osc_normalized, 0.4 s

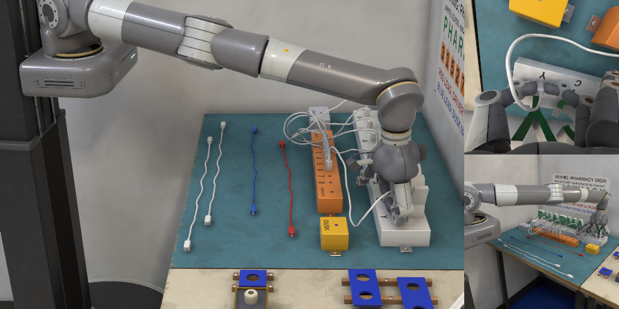R 807 -193 850, 3 7 -100, -35 93 6, 8, tips 0 -18 158, 30 119 162, 0 12 160, -30 125 156. Base. Camera 751 -1593 1660, -18 88 -44, 98 19 -3

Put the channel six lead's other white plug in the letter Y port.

[0.000, 0.000, 0.000, 0.000, 0.000, 0.000, 0.74, 0.000, -0.048, 0.009, 0.000, -0.001, 0.000, 0.000, 0.062, -0.002, 0.000, 0.000, 0.000, 0.000, 0.000, 0.000]
